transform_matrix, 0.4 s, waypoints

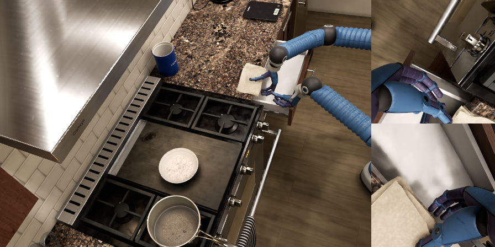R 811 -577 886, 67 -38 -64, -46 46 -76, 84, tips 15 -8 141, 23 90 142, 6 92 142, -11 92 138. L 802 -415 953, 47 -82 -32, 23 -23 95, 31, tips 15 -19 144, 23 -64 142, 6 -64 142, -11 -65 137. Camera 1418 565 2310, -9 -61 -79, -92 36 -17
right matrix: -0.586 -0.461 0.666 0.811 -0.799 0.463 -0.383 -0.577 -0.132 -0.757 -0.640 0.886; gripper: 0.084; thumb: 0.015 -0.008 0.141; index: 0.023 0.090 0.142; middle: 0.006 0.092 0.142; ring: -0.011 0.092 0.138
left matrix: 0.849 0.234 0.475 0.802 0.522 -0.227 -0.822 -0.415 -0.084 0.945 -0.315 0.953; gripper: 0.031; thumb: 0.015 -0.019 0.144; index: 0.023 -0.064 0.142; middle: 0.006 -0.064 0.142; ring: -0.011 -0.065 0.137

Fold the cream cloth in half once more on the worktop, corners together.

right matrix: -0.587 -0.466 0.661 0.813 -0.798 0.468 -0.379 -0.579 -0.132 -0.751 -0.647 0.881; gripper: 0.069; thumb: 0.017 -0.002 0.143; index: 0.023 0.091 0.142; middle: 0.006 0.091 0.143; ring: -0.011 0.093 0.138
left matrix: 0.848 0.234 0.475 0.802 0.522 -0.227 -0.822 -0.415 -0.084 0.945 -0.315 0.953; thumb: 0.015 -0.018 0.144; index: 0.023 -0.065 0.142; middle: 0.006 -0.065 0.142
